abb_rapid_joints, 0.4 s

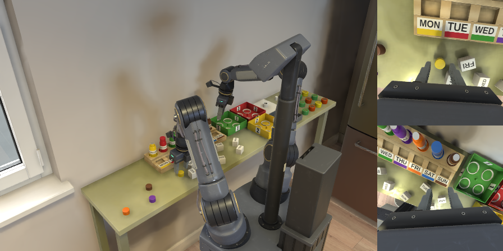R joints 27 13 23 95 -23 64 -20, 461 -320 163, 15 6 -99, 37 -93 0, 37. L joints -41 39 -12 106 -22 39 40, 429 7 42, 16 -2 -99, -13 -99 0, 44. Torso joints 491. Camera -459 908 1053, 58 -62 -53, -74 -67 -2
T_ROB_R: MoveAbsJ [27.4,13.4,22.9,95.3,-23.2,63.7,-20.1], vmax, fine, tool0;
T_ROB_R: g_MoveTo 36.9;
T_ROB_L: MoveAbsJ [-40.9,38.7,-11.9,106.4,-21.7,39.2,39.7], vmax, fine, tool0;
T_ROB_L: g_MoveTo 43.6;
Set_torso [490.9];

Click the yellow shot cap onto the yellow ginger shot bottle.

T_ROB_L: MoveAbsJ [-40.4,41.4,-12.3,106.9,-22.1,36.0,40.3], vmax, fine, tool0;
T_ROB_L: g_MoveTo 3.7;
